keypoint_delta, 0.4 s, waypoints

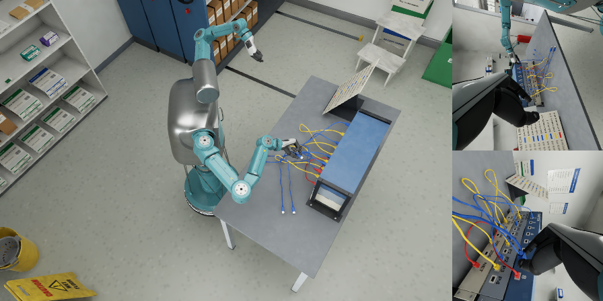R 256 1471 851, 58 69 -44, 69 -13 71, 3, tips 14 33 124, 16 58 125, 7 44 63. L 93 1334 1447, 64 76 3, -5 0 100, 15, tips 15 -26 124, 15 -68 125, 6 -44 74. Base. Camera 2526, -7 85 52, 100 9 0

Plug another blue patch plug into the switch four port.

R543477585505500507496503503t502511497i501488496m500500501 L500500500500500505500500496t500500500i500500500m500500500 B500500500
